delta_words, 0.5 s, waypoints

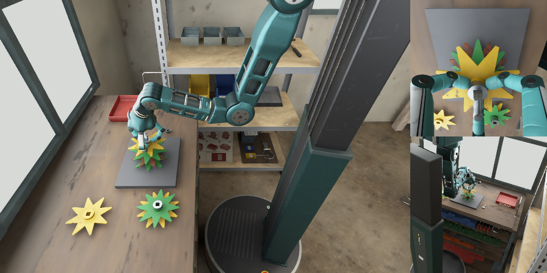R -215 606 621, 0 100 -1, 87 -1 -50, 28, tips 0 -24 135, 19 11 135, -19 11 136. Base. Camera 1518, 0 67 74, 100 0 0

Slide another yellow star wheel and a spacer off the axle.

R right 5 up 79 near 17 tipaway 0 close 15t500512492i482489486m519489486 B500500500
